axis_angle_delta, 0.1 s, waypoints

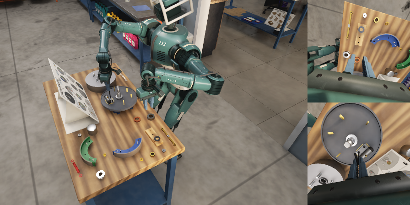R 483 30 139, 0 0 -100, 54 84 0, 4. L 383 359 207, -1 -1 -100, 100 1 -1, 22. Base. Camera 767 1065 947, -38 -64 -67, -87 50 1

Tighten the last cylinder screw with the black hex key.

right position: 0.0 -0.1 -0.1; rotation: -0.01 0.00 -1.00 30.0; gripper: 0.0
left position: 0.1 -0.1 0.0; rotation: -0.99 0.12 0.06 0.9
base: -0.1 0.0 0.0
